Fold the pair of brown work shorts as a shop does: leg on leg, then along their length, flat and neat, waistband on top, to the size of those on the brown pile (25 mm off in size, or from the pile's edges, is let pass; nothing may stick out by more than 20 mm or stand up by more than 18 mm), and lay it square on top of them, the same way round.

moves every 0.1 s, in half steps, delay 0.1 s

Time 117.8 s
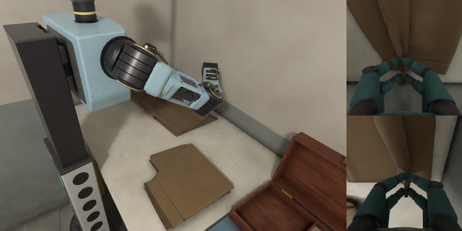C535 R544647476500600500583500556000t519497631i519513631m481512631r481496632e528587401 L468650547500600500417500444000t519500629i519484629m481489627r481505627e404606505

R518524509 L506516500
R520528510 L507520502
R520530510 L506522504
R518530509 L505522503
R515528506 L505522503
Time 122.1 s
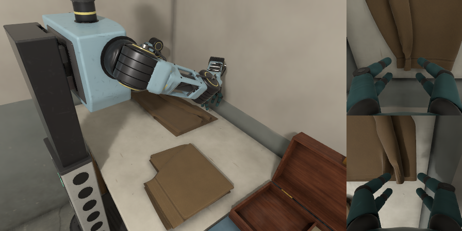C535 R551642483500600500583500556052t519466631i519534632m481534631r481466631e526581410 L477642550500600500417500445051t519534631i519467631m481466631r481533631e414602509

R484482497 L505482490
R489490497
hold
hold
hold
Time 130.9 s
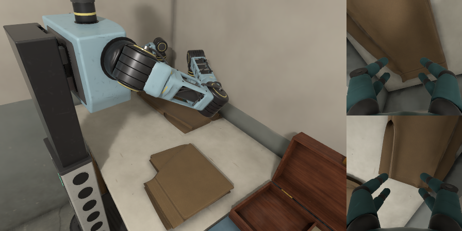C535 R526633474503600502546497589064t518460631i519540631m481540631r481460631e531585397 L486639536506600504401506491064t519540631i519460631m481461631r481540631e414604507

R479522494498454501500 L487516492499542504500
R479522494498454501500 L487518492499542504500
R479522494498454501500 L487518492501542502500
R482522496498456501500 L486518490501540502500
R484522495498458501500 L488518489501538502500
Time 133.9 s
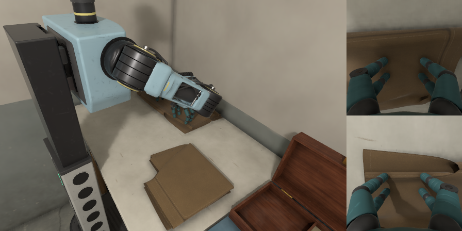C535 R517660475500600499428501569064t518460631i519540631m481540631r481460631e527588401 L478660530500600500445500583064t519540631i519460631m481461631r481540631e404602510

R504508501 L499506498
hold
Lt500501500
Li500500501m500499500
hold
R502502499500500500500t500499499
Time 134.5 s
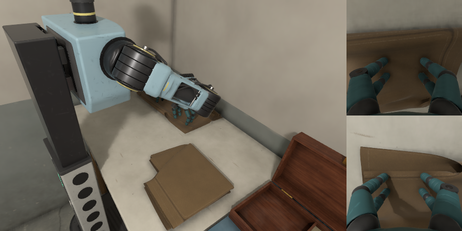C535 R517661475500600500428500569064t518460631i519540631m481540631r481460631e526589401 L478661530500600500445500583064t519540631i519460631m481460631r481540631e404603510

Lr500501500
R502504499 L499504498
R499504498r500499499 L497504497
R494504494i500499500 L492504494
R489504491 L486504490t500501499
R480504485r500499500 L480502485
R475502483t501500501m500501500 L475502483
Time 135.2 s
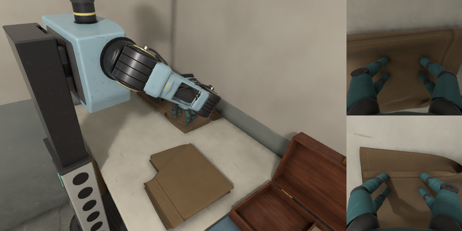C535 R517661475500600500428500569064t518460630i519540631m481540631r481460630e527589401 L477661530500600500445500583064t519540631i519460631m481460631r481540631e403603510

R472502478 L470502480i500500499
R469504477r500500501 L468504479m500499501
R466504475i500500501 L465504476t500500501
R464504474t500501500 L464502474
R461504473 L461502473
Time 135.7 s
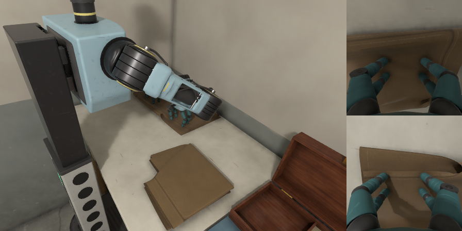C535 R511661471501600500428500569064t519459631i519540631m481540631r481459631e527590398 L472661526501600500445500583064t519540630i519460631m481460631r481540631e396603509

R459504472 L459504473m500499500r500500501
R501498502500500500500t499500500 L499500498500500500500i500500501
hold
R519500513 L499500498
Rr500501500
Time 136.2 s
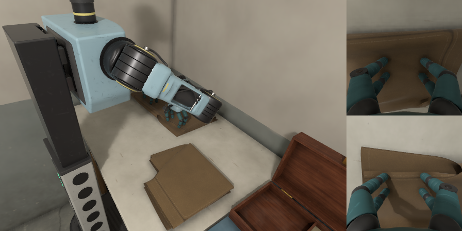C535 R508661469500600500428500569064t518460631i519540632m481540631r481460631e527591396 L469661524501600500445500583064t519540631i519460631m481460632r481540632e394603509

Lm500499499r500499499
Ri500500499
L500500500e506516481
Le511532458
Le518544439
Lm500501500e523546431
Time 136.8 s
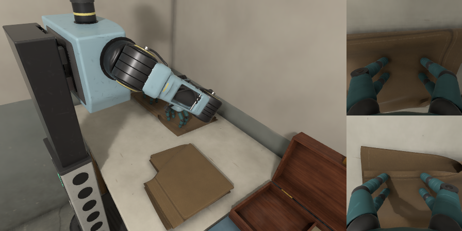C535 R509661469500600500428500569064t518460631i519540631m481540631r481460631e527591396 L469661524501600500445501583064t519540631i519460631m481459631r481540631e395607504

Le523538437
hold
Rt501500500 Lr500500501
hold
Li500500499
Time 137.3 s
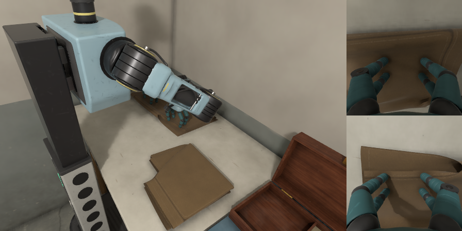C535 R509661469500600500428500569064t519460631i519540631m481540631r481460631e527591396 L469661524501600500445500583064t519540631i519460631m481460631r481540631e398612496

Lt500499500
Ri500500501 Lr500501500
R496502495 L494502496
R487504487t499500500 L484504491
R480504484r500500499 L476504485r500500499
R472504480 L473504482
R472504480t500499500 L472504480i500500501
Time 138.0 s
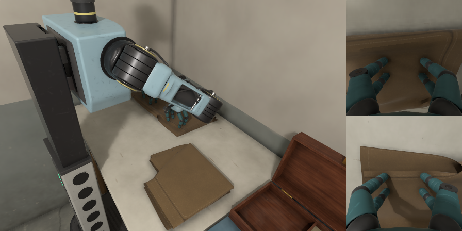C535 R507661468501600501428500569064t518460631i519540631m481540631r481460631e527591395 L467661522501600501445500583064t518540631i519460630m481460631r481540631e395613495

R472504480498498501500 L473502482m500500501
R472504480 L473502482
R472504480r500500501 L473504482499500503500t500501500
R477502482 L478504484
Ri500500499 L484504491m500501500
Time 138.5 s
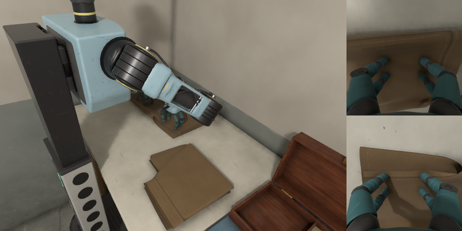C535 R502661465500600501427500569064t518460631i519540631m481540631r481460630e527592393 L462661519501600500445500583064t518540631i519460631m481460631r481540631e390613493

hold
Rm500500499r500501500 Lr500500501
hold
Rt501500499
R495502497
R489502493i500500501m500499501 L489504493
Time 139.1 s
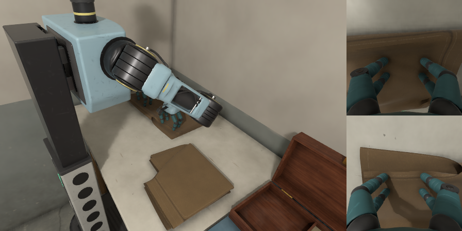C535 R500661463500600500427500569064t519460630i519540630m481540630r481460631e527593393 L461661518500600500445500583064t518540631i519460631m481460631r481540631e389613493

R481502487 L481504487
R476502485t500501501 L475504483
R473502482 L473504482
R475504481t499501501 L473504482e478502484
R475504481 L473504484t501501500
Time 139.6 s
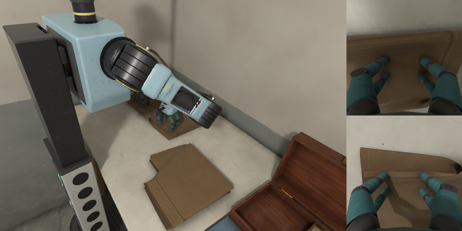C535 R496661461500600501427500569063t519460631i519540631m481540631r481460631e526594392 L457661515500600500445500583064t518540631i519460631m481460631r481540631e384612491

R475504481t499500500 L473504482
R475502481i500501500 L473504484
R480502485m500501500 L479504488r500499500
hold
R494504496 Lm500500499
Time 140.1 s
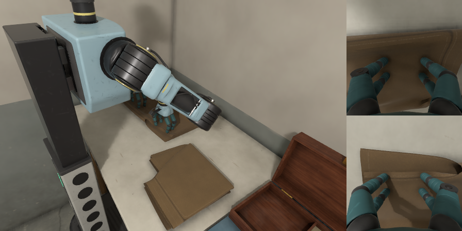C535 R492661458500600500427500569064t518460631i519540631m481540631r481460631e526595390 L452661513500600500445500583064t519540631i519460631m481460631r481540631e380612489

Rt501500500 Lr500499499
Lt499500500
Rr500500501 L497502497t499505500i500495500m500495500r500505500
L497496497t499519499i500481499m500481500r500519500
Rm500500501 L499490498t500524498i500477498m500477499r500523499
L505478496t500521497i500477497m500478498r500522497
L513468496500498500500t500510498i500489498m500491499r500511498
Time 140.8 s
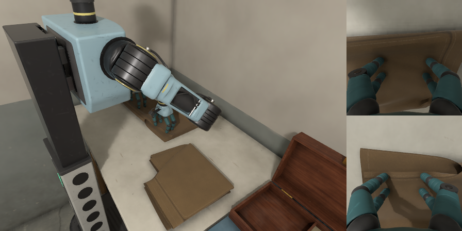C535 R492661458501600500427500569064t519460631i519540631m481540631r481460632e526595390 L452660512500600500445500583101t518560630i519443631m481443631r481557631e380612489

L525462492t500498501i500500501m500501500r500500501
Rr500500499 L535460490500498500500t500493502i500505501m500505501r500495501
Rm500501500 L549462488500498500500i500505501r500495501
L561466486500496500500
Rt499500500 L572472482
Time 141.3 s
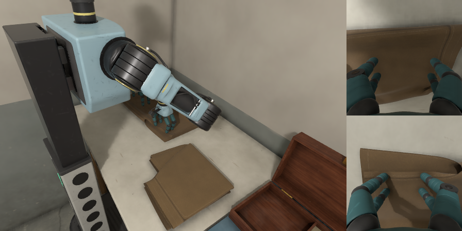C535 R492661458501600500427500569064t519460631i519540631m481540632r481460631e526595390 L459652511500600500443500583102t518559631i519441630m481441631r481559631e389613491

L580476480500496500500
Rm500501499 L585480478500496500500
L590484478499494498500r500499500
L593488475
L595492475501494497500e590492487
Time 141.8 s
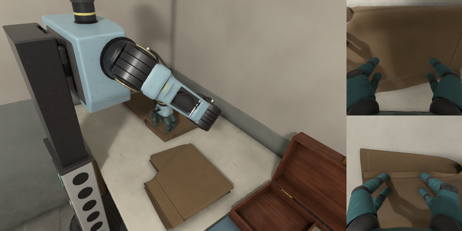C535 R492661458500600500427500569064t518460631i519540631m481540631r481460631e526595390 L478648507499600500440500580101t518559631i519441631m481441631r481558631e408614492

L595494475
Rt501500500 L595498475501494497500
Rr500500501 L595500475
Rm500500501 L593506475499494498500
L589510477499494498500
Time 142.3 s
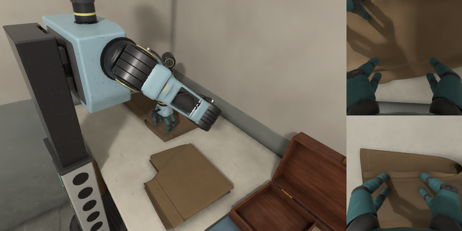C535 R492661458500600500427500569064t519460631i519540631m481540631r481460631e526595390 L497647502499600500438500578101t518559631i519441631m481441631r481558631e424610489

L585514476501494497500
L577520478501496497500
L571526478501496497500
Ri500500499 L559534482
L548540486
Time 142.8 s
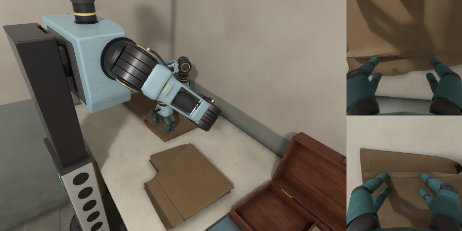C535 R492661458500600500427500569064t519460631i519540631m481540631r481460631e526595390 L516651497499600500435499576101t518559631i519441631m481441631r481558631e441602486

L533542491
Rt499499500 L519540494501498496500
Ri500500501 L509534497
Rr500499500 L501526497499498498500
Rr500499499 L498516501
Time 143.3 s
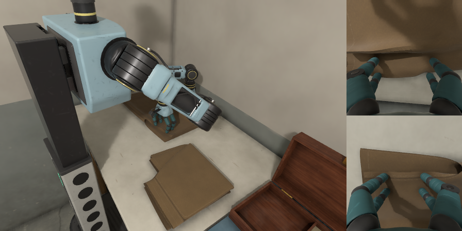C535 R492661458500600500427500569064t518460631i519540630m481540631r481460631e526595390 L524660495500600500434500575101t518559631i519441631m481441631r481558631e448596483

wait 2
Rt501500500 L497502499i500501501m500501501
Lt501499501
Rm500500499
L497504499m500501500
Lt500498500
Ri500499500r500500501 L497506499
